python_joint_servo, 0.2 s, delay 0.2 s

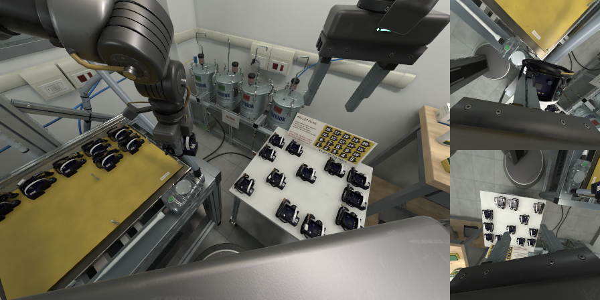R joints 162 35 -113 126 -73 59 -157, 329 -239 1308, 0 0 -100, 42 91 0, 62. L joints 125 8 -106 116 -71 27 89, 424 74 1118, 3 8 -100, 96 -30 0, 2. Torso joints 773. Base. Head -10 51. Camera 125 -13 1463, 62 -10 -78, -17 -99 0
right.servo_j([2.832, 0.614, -1.978, 2.203, -1.277, 1.027, -2.749])
right.gripper.move(0.062)
left.servo_j([2.179, 0.141, -1.841, 2.026, -1.234, 0.463, 1.561])
left.gripper.move(0.002)
torso.move(0.773)
base.move(0.000, 0.000, 0.000)
head.move(-0.166, 0.895)

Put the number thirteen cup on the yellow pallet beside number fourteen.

right.servo_j([2.832, 0.609, -1.975, 2.201, -1.275, 1.029, -2.745])
left.servo_j([2.286, 0.283, -1.885, 2.195, -1.177, 0.491, 1.483])
left.gripper.move(0.000)
head.move(-0.168, 0.894)
